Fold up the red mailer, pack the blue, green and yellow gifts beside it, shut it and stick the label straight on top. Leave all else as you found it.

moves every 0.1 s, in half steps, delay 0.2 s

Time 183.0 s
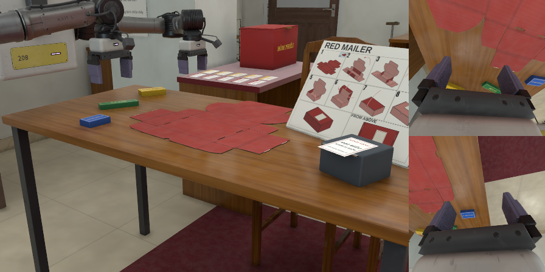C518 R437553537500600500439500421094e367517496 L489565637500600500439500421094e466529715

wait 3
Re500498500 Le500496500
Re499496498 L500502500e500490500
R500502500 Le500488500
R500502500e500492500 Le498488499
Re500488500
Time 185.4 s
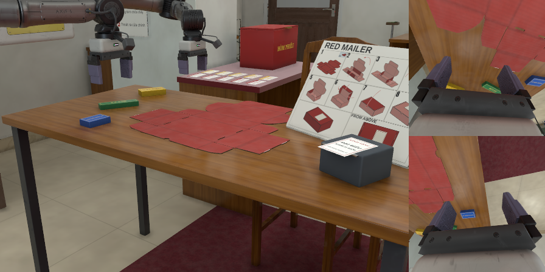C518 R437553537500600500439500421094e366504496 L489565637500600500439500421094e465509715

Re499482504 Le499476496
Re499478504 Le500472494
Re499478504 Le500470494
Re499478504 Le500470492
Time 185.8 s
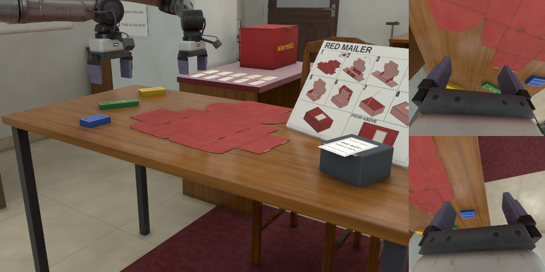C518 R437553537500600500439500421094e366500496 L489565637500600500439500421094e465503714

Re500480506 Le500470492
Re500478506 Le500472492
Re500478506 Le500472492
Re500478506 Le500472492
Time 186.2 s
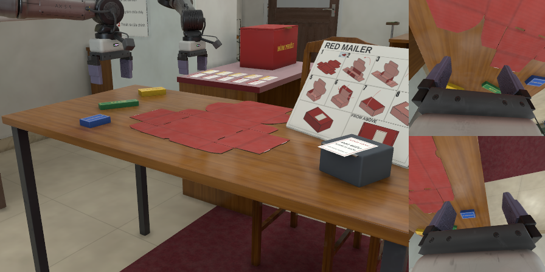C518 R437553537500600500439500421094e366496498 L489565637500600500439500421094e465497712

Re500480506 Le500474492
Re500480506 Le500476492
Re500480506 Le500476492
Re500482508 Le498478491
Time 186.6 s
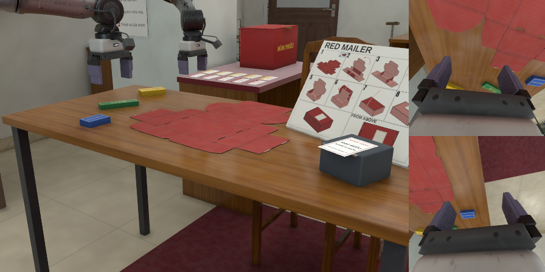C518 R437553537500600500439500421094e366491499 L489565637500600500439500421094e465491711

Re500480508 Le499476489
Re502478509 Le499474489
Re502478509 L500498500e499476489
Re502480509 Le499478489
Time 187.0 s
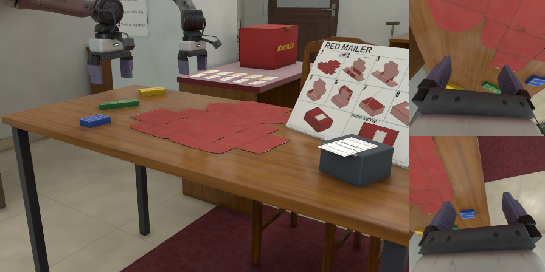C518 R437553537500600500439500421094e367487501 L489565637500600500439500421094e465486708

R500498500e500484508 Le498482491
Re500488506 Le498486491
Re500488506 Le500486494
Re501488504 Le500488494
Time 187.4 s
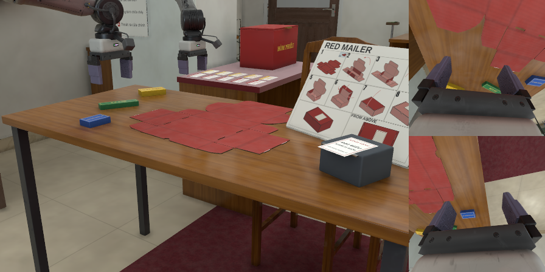C518 R437553537500600500439500421094e367483503 L489565637500600500439500421094e465481706

Re501490504 Le500490494
Re501492504 Le499492496
Re501492504 Le499492496
R500498500
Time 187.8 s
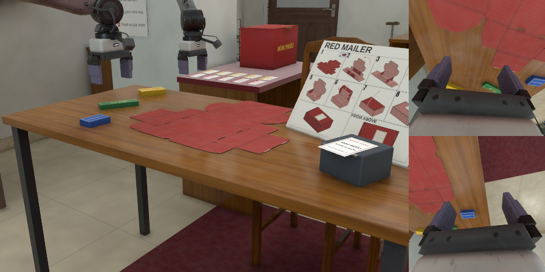C518 R437553537500600500439500421094e367480504 L489565637500600500439500421094e465479705

hold
R500498500e500496500 L500498500e500496500
hold
hold
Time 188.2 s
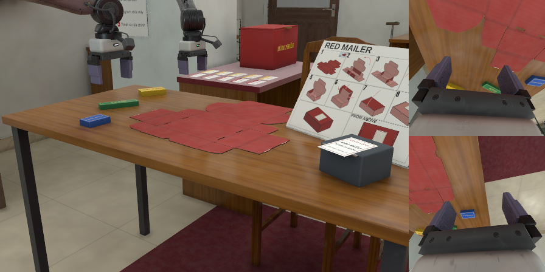C518 R437553537500600500439500421094e367480505 L489565637500600500439500421094e465478704

hold
hold
hold
R474510490500496500460 L471504493500496500462
R445524482500492500460 L437510488500492500500
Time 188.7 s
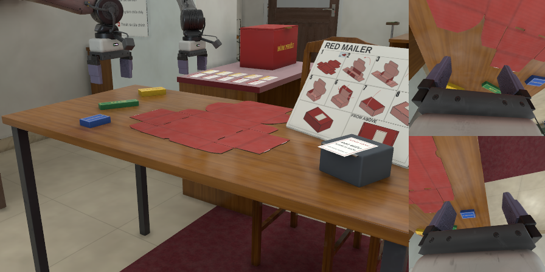C518 R437553537500600500439500421094e367479505 L489565637500600500439500421094e465478704

R421536472500488500460 L409518484500488500500
R413538470500486500500 L403518482500486500500
R413538470500486500460 L403516482500486500500
R411538470500488500460e432502470 L402518479500488500500
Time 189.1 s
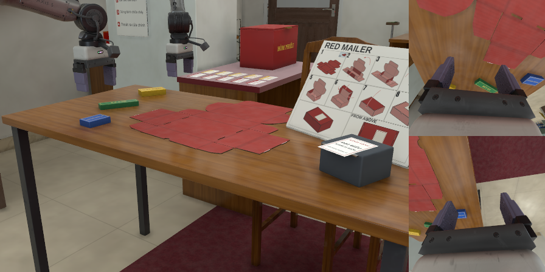C518 R425558533500600500445500417082e359481500 L475568635500600500444500417079e464480705

R411538470500488500460 L399518481500488500500
R413538470500486500460 L399518481500486500500
R412540472499486502460 L401518481499486502500
R415538471499488502460 L403518482499488502500e482540476
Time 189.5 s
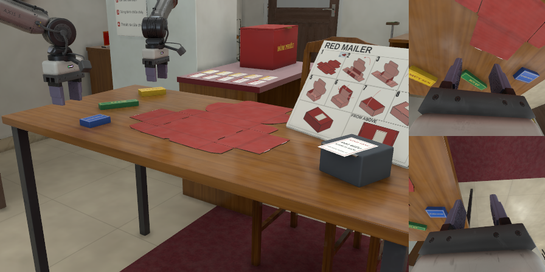C518 R406566526501600500453500412046e344482493 L453571630501600500453500412056e461486703

R426532474500490500500 L417514484500490500500
R442524479500490500500 L436510485500490500500
R467514490 L462506493
hold
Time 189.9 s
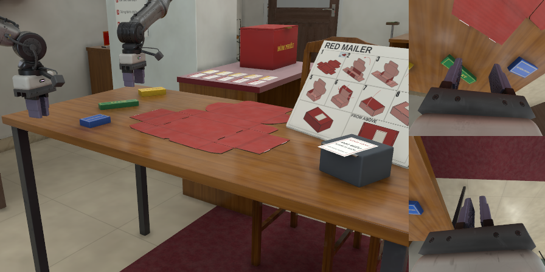C518 R390573520500600500460500408014e329482490 L436574627500600500460500408056e457495699

hold
hold
hold
B502500504
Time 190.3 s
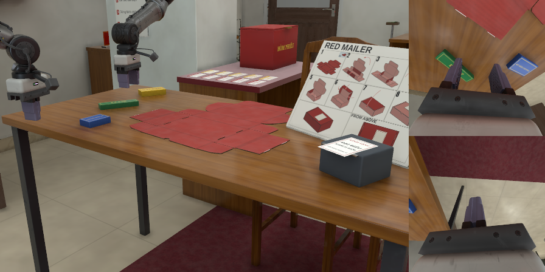C518 R386575519500600500463500407000e326482489 L431575626500600500463500407056e455498698

B507500512
R502500499 B512500520
B518500528
B523500536
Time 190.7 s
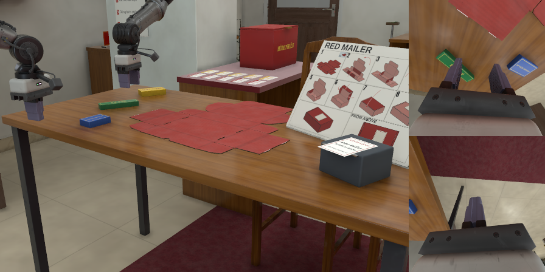C518 R389575519500600500465500406000e329482488 L432575627500600500465500406056e455498699

B527500544
B532498551
B537496557
B542495563
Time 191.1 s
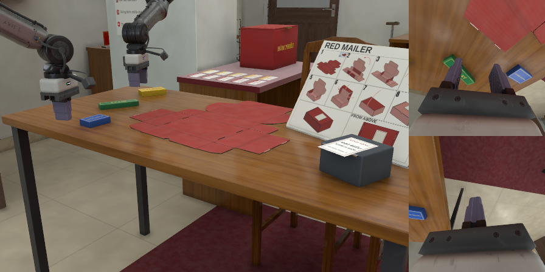C518 R410575519500600500476500403000e351482482 L440575631500600500476500403056e454498705

B546492568
B549488573
B551485577
B553482580
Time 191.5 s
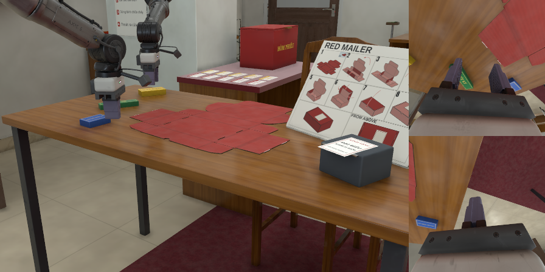C518 R444575521500600500495500400000e391482474 L451575637500600500495500400056e451498712

B554478581
B553474583
B552470583
B550467583
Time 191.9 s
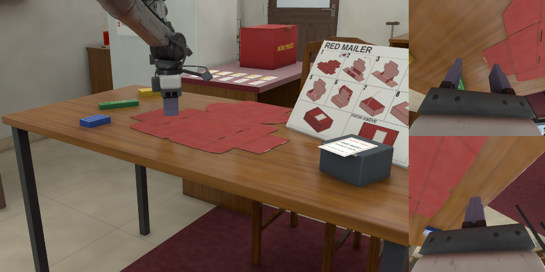C518 R482575528500600500519500402000e442482470 L462575642500600500519500402056e444498715

B546465582
B542464579
B538464576
B533464572
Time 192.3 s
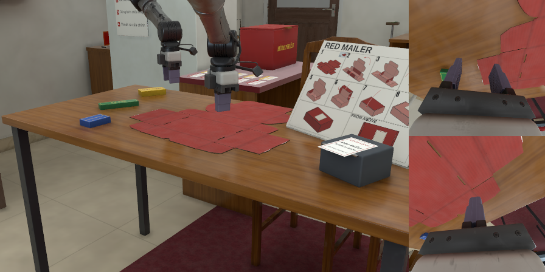C518 R517575538500600500543500410000e492482473 L468575643500600500543500410056e433498711

B528465568
B525467563
B520469557
B516472550
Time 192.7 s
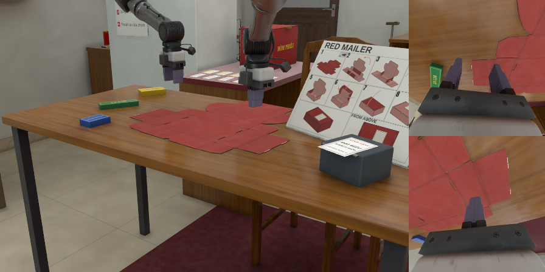C518 R539575550500600500561500421000e531482482 L470575642500600500561500421056e421498701

B513477543
B509481535
B506485527
B505489519
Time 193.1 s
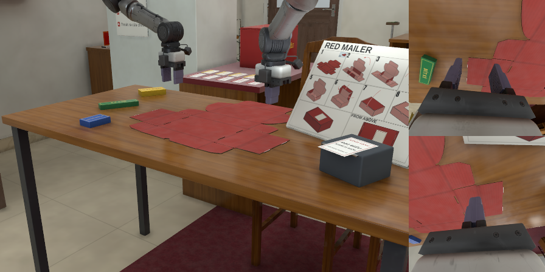C518 R551575559500600500572500430000e555482491 L469575641500600500572500430056e412498691

B503494511
hold
hold
hold
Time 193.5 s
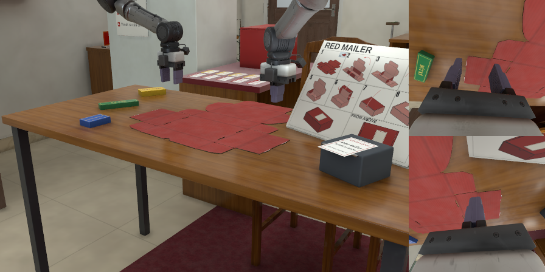C518 R555575562500600500575500434000e563482496 L469575640500600500575500434056e408498686

hold
R503528497 L505528497
R502558492 L507558496
R501576490500502500500 L509576492500502500500
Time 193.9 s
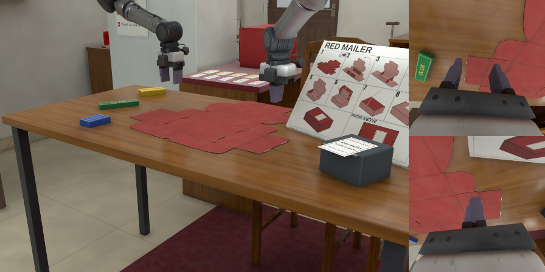C518 R554576562500600500575500434000e563482496 L468576640500600500575500434056e408498686

R505576491 L509576492
R504564493 L508564494500502500500
R502546494 L506546495
R501532498e494514515 L504532499e514512489
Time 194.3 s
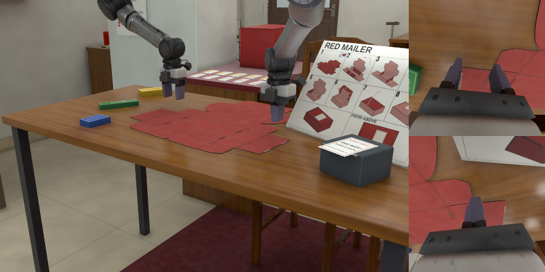C518 R555592560500600500575500433000e559490499 L470592638500600500575500433056e412505681

R502524501 L502526499e512508493
R502522501 L504522501
R501522498 L501520498
R498514499 L501514498
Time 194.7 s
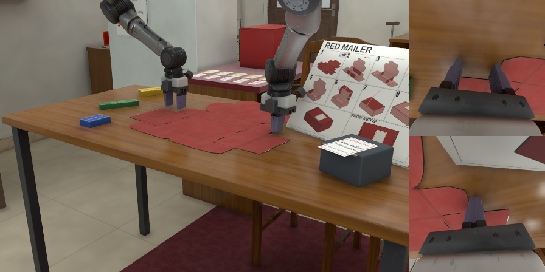C518 R556599560500600500575500433000e557494502 L471599638500600500574500433056e415508678

R500506500 L500506500
hold
R500506500500502500500
hold
L501506498
R494504507500500500500 L506504495
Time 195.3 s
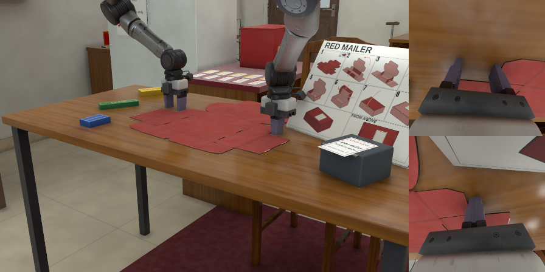C518 R556600559500600500574500433000e557495503 L471600638500600500574500433056e415509677

R488500511 L511500491
R486496511 L511500491
R494490505
R497478503
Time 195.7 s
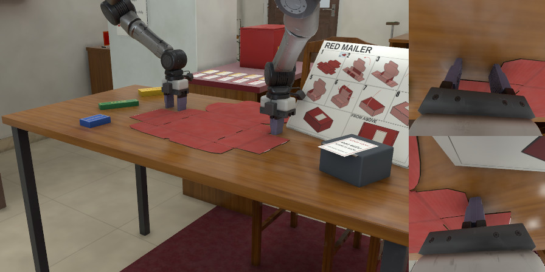C518 R554600560500600500574500433000e556496503 L472600637500600500574500433056e416510676

R494464507
R488454511
R482448518
R474448526e513478504
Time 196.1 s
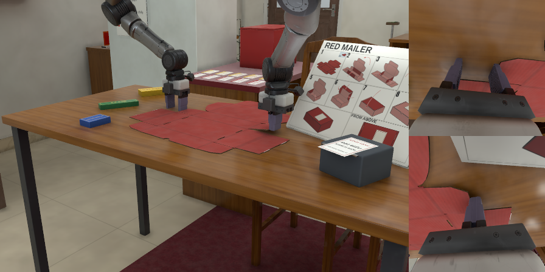C518 R554596561501600500574499433000e558494502 L472600637500600500574500433055e416510676

R463454533
R452470544
R444488550
R443506552
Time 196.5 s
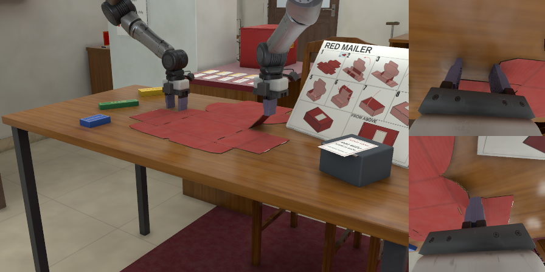C518 R549585565501600499574499433000e560489502 L472600637500600500574500433055e416510676

R449518547
R454532543e481532551
R458540536e478532548
R469544526e474532538
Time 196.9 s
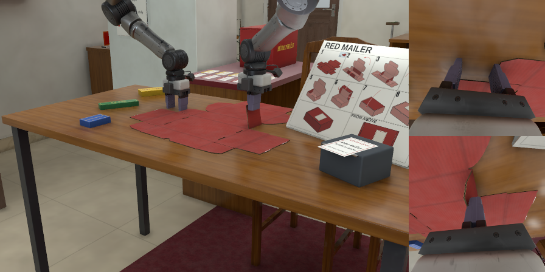C518 R537585576500600500574500433000e557495510 L473600636500600500574500433056e416510676

R478544519e475528528 L501500498
R486536511 L503500497
R494526505 L504500495
R499514502 L504496495
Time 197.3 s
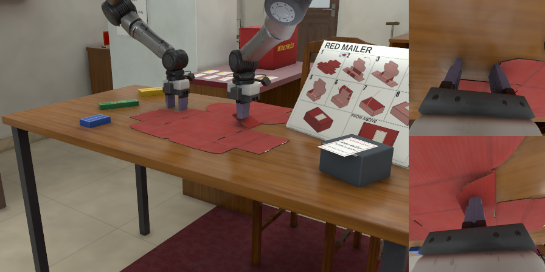C518 R530595582500600500574500433000e552501519 L473600636500600500574500433056e416510676

L503490497
L503478497
L506466493
L512456489
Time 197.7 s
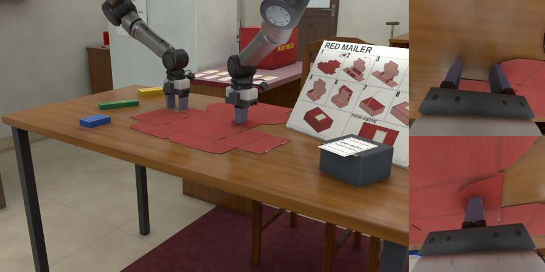C518 R530598583500600500574500433000e551503520 L473600636500600500574500433055e416510676

L520450483
L528448475
L537454467
L548470458e546510486
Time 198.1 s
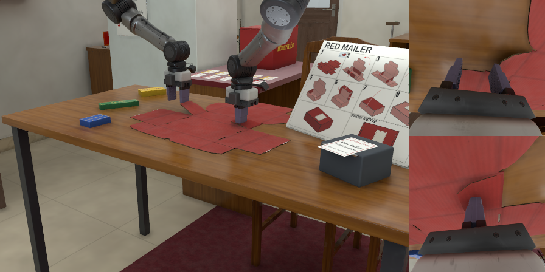C518 R530598583500600500574500433000e551503520 L475591634500600500574501433055e417508678

L554488451e557518475
L557508448
R500504500 L552520451
L546530457
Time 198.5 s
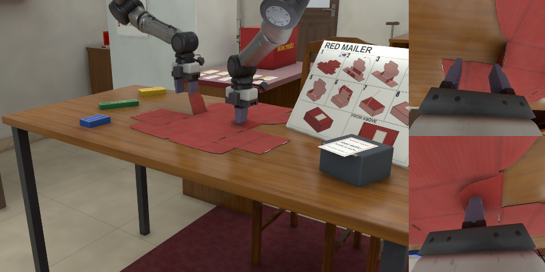C518 R530598583500600500574500433000e551503520 L484584626500600500574500433056e425509676

R499500498500500500540 L538538463
R492480479500500500540 L529544473
R484460454500500500540 L520546481
R485456425500500500540 L512538487
